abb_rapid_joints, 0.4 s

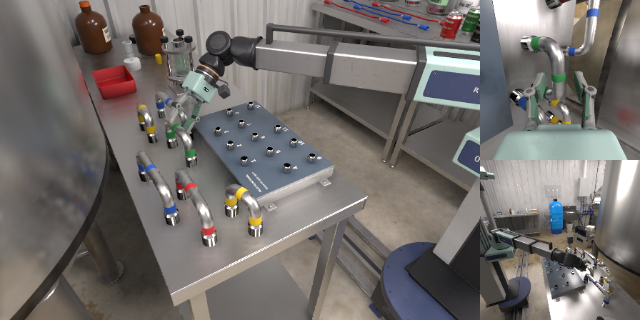R joints 50 90 164 157 49 -75 19, 714 -540 97, 73 27 -63, 63 11 77, 51. Torso joints 550. Base. Camera 909 164 556, -36 -68 -64, -87 48 -2
MoveAbsJ [50.3,90.1,164.1,156.8,49.1,-75.0,19.3], vmax, fine, tool0;
g_MoveTo 51.2;
Set_torso [550.0];
Set_base [0.0,0.0,0.0];

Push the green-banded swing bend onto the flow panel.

MoveAbsJ [49.5,89.1,167.4,160.1,49.1,-73.9,19.1], vmax, fine, tool0;
Set_base [0.0,0.2,0.0];
